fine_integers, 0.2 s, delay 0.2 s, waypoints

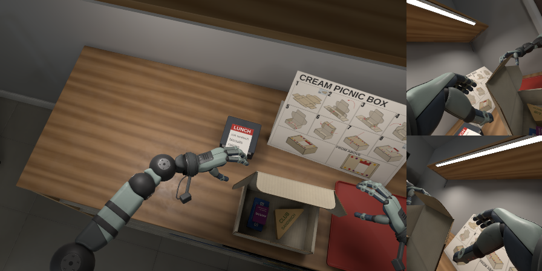R 612 -217 1087, 24 79 -57, 70 26 66, 74, tips 12 -4 104, 17 83 105, 3 82 105, -11 83 102. L 610 124 1089, 5 -72 -70, -62 53 -58, 63, tips 12 -1 105, 18 -77 106, 3 -77 105, -10 -77 102. Base. Camera 353 148 1952, 36 9 -93, 25 -97 0
61160,-21690,108730,-11929,-23661,-13724,7426,1221,-434,10435,1749,8278,10525,318,8227,10533,-1083,8308,10242,60996,12372,108912,9205,-25484,10982,6287,1208,-141,10480,1765,-7699,10594,286,-7678,10546,-1027,-7704,10231,0,0,0

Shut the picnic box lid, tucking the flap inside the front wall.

61129,-21642,108759,-11944,-23646,-13720,7420,1306,-403,10434,1742,8273,10528,326,8187,10520,-1078,8332,10239,60910,12384,108840,9207,-25480,10971,8056,1308,959,10380,1765,-8599,10594,286,-8778,10546,-1027,-8804,10231,13,53,-6
